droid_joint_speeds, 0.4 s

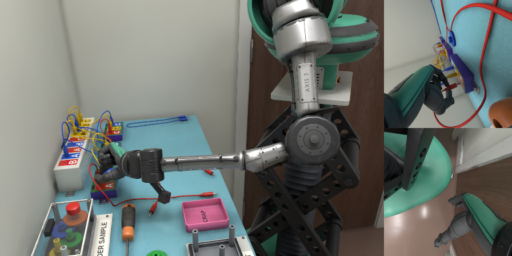R joints -3 21 -69 34 20 -20 51, -21 -270 450, -68 -6 -73, 73 -6 -68, 96, tips 15 -12 123, 21 106 124, 4 106 125, -13 107 122, -28 104 102. L joints -23 26 22 98 99 -33 -147, 441 432 864, 83 36 -42, -41 91 -3, 1, tips 18 -35 106, 19 -57 108, 7 -44 65, -10 -42 58, -21 -41 53. Torso joints 350. Base. Camera -103 953 1319, 40 -81 -42, -90 -43 -3

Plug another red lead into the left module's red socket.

[0.00, 0.00, 0.00, 0.00, 0.00, 0.00, 0.00, 0.00, 0.000, 0.000, 0.000, 0.000, 0.000, 0.000, 0.000, 0.000, 0.000, 0.000, 0.000, 0.000, 0.000, 0.000, 0.000, 0.02, -0.01, -0.01, -0.02, 0.01, 0.00, -0.03, 1.00, 0.000, 0.000, 0.000, 0.000, 0.000, 0.000, 0.000, 0.000, 0.000, 0.000, 0.000, 0.000, 0.000, 0.000, 0.000, 0.000, 0.000, 0.000, 0.000]
